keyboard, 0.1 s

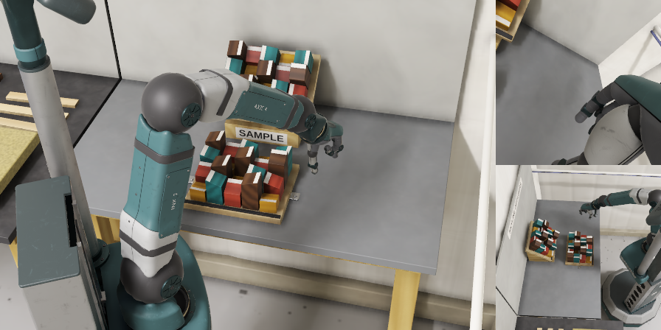R 126 1111 1260, 0 100 0, 70 0 71, 36, tips 15 12 124, 15 82 125, 6 43 74. Base. Camera 1270, -3 66 75, 100 4 0

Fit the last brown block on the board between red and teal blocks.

esc
